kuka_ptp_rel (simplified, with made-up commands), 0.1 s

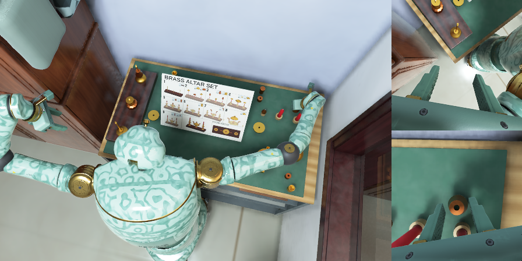R joints 105 84 -99 55 -94 75 -53, 491 -718 65, 34 -1 -94, -2 -100 0, 41. L joints 145 73 -66 114 -112 158 -71, 342 311 410, 13 -29 -95, -92 -39 -1, 58. Torso joints 164. Base. Camera -115 -197 1444, 35 0 -94, -6 -100 -2

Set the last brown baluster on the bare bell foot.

; hold
